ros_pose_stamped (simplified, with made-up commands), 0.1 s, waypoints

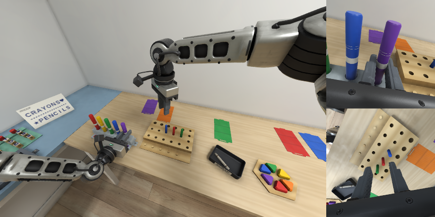R 458 31 232, 1 0 -100, 83 55 0, 32. L 450 214 73, 96 -23 -15, -24 -97 0, 17. Base. Head 5 40. Camera 123 6 516, 76 6 -64, 8 -100 0
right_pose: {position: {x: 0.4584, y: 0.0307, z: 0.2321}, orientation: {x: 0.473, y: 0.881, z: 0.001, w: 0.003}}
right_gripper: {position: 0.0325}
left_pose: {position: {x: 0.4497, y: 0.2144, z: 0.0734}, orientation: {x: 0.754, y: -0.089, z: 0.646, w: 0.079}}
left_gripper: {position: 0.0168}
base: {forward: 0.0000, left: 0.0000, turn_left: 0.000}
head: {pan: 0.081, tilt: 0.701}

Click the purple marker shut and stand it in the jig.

right_pose: {position: {x: 0.4596, y: 0.0311, z: 0.2313}, orientation: {x: 0.474, y: 0.880, z: 0.001, w: 0.002}}
left_pose: {position: {x: 0.4486, y: 0.2143, z: 0.0593}, orientation: {x: 0.765, y: -0.089, z: 0.632, w: 0.079}}
left_gripper: {position: 0.0000}
base: {forward: 0.0001, left: 0.0001, turn_left: 0.000}
head: {pan: 0.082, tilt: 0.694}
